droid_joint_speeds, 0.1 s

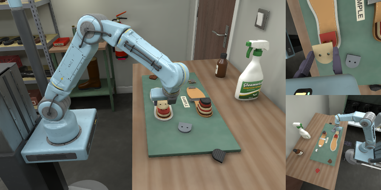R joints 2 31 -19 93 12 86 28, 567 -49 103, -1 46 -89, 100 2 0, 50. Torso joints 572. Base. Camera 456 -762 584, 0 85 -52, 100 -3 -4

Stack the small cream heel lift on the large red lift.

[-0.11, 0.01, 0.02, 0.03, 0.08, -0.10, 0.12, 0.42, 0.000, 0.000, 0.000, 0.00]
